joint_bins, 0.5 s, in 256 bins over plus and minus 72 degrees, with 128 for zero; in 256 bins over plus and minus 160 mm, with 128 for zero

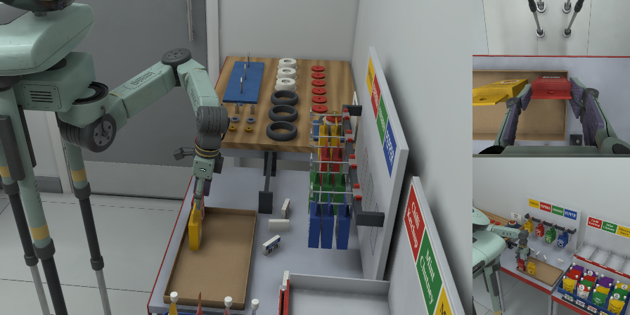R joints -65 99 83 135 70 91 109, 522 -21 86, -17 0 -99, -1 100 0, 63. Torso joints 613. Base. Camera 767 -1146 918, -11 85 -52, 99 12 0

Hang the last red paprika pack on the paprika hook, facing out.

127 132 120 125 120 131 125 126 128 128 128 128
